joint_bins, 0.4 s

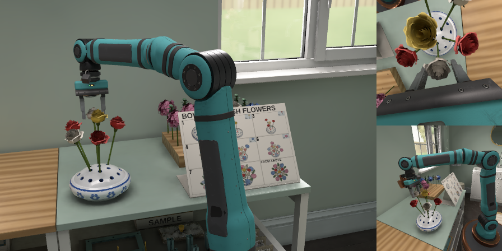R joints -46 5 87 4 93 29, 505 459 1020, -13 -2 -99, -28 96 1, 56. Base. Camera -901 122 1423, 95 0 -30, 0 -100 -1

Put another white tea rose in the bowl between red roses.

127 127 136 128 122 128 124 128 128 128
